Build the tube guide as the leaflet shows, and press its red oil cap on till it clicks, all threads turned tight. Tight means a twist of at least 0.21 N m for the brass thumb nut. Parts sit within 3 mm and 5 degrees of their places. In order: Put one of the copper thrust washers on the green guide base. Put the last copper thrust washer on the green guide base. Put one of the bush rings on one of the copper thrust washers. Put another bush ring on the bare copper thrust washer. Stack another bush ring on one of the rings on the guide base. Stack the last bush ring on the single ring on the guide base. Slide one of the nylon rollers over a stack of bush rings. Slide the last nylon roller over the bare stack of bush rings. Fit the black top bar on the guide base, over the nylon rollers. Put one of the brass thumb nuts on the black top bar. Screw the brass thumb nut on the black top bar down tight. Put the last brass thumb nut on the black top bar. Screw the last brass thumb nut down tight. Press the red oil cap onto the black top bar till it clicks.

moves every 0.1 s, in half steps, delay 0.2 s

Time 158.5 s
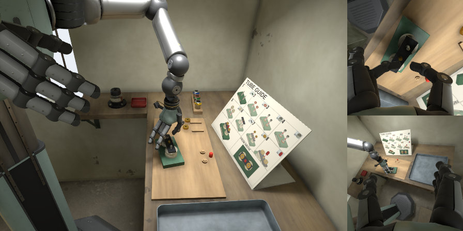C533 R463534324565561546546517413126t500425645i523574647m500574647r477574647e371520240 L501650437499600500574500567024t500522629i523407637m500480631r477407636e476535494

L541498593501512498500t500503500i500496497r500496497
L541500593500512500500t500501499
L540508591500512500500
L536522585501512498500r500499499
L526550564501512498500
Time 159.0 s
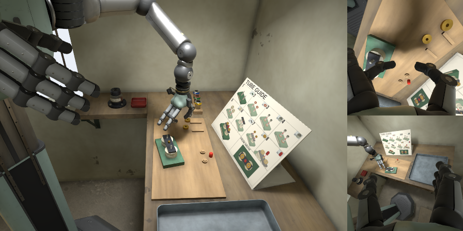C533 R463534324565561546546517413126t500425645i523574647m500574647r477574647e371520240 L513649463499600499581501559038t500529629i523397629m500473631r477398630e467533501

L515572540501510498500
L505570518501506498500
L498552504501504498500
L496526498
hold
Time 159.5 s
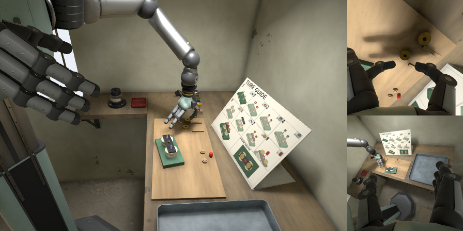C533 R464534324565561546546517413126t500425645i523574647m500574647r477574647e371520240 L518664476500600500586500551039t500529629i523397629m500473631r477398629e472537497

hold
hold
hold
hold
L499498497
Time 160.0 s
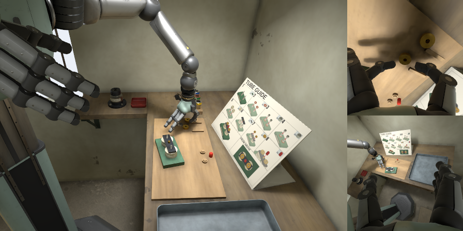C533 R463534324565561546546517413126t500425645i523574647m500574647r477574647e371520240 L518666476500600500586500551038t500529629i523397629m500473631r477398629e473538496

hold
hold
L496496498
hold
L498498499
L498508499
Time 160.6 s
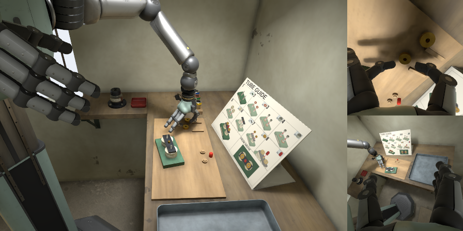C533 R463534324565561546546517413126t500425645i523574647m500574647r477574647e371520240 L518666475500600500586500551038t500529629i523397629m500473631r477398629e473538496

L496522500
L494528499
L496524500499500502500
L498516499
hold
